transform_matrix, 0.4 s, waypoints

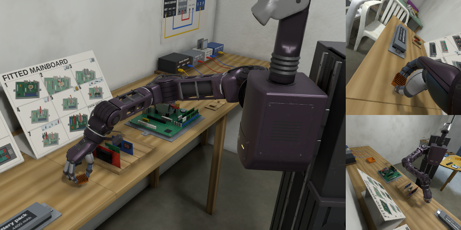R 567 -35 41, 0 1 -100, 79 61 1, 25, tips 12 21 104, 19 58 105, 5 58 105, -8 34 48, -18 34 43. Base. Camera 317 779 651, -1 -90 -43, -100 -1 5
matrix: -0.608 0.794 0.003 0.567 0.794 0.608 0.007 -0.035 0.003 0.007 -1.000 0.041; gripper: 0.025; thumb: 0.012 0.021 0.104; index: 0.019 0.058 0.105; middle: 0.005 0.058 0.105; ring: -0.008 0.034 0.048; little: -0.018 0.034 0.043
base: 0.000 0.000 0.000

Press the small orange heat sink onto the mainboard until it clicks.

matrix: -0.635 0.773 0.004 0.543 0.773 0.635 0.009 -0.071 0.004 0.009 -1.000 0.112; gripper: 0.010; thumb: 0.015 0.044 0.096; index: 0.018 0.045 0.101; middle: 0.005 0.048 0.101; ring: -0.009 0.035 0.047; little: -0.018 0.035 0.042
